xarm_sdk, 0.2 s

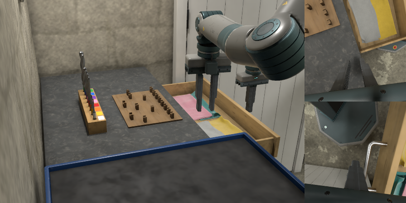R 230 -180 722, -1 0 -100, 88 48 0, 0. L 403 241 913, 0 -1 -100, -95 -32 0, 29. Camera 366 1245 1378, 18 -89 -41, -98 -20 -1
right.set_servo_cartesian([230.4, -179.9, 721.9, -179.7, -0.1, 118.5])
right.set_gripper_position(0)
left.set_servo_cartesian([403.0, 241.3, 912.5, 179.9, -0.4, -71.2])
left.set_gripper_position(193)

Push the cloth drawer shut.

right.set_servo_cartesian([231.6, -179.4, 721.5, -179.7, -0.1, 118.5])
left.set_servo_cartesian([403.2, 241.1, 912.6, 179.9, -0.4, -71.2])
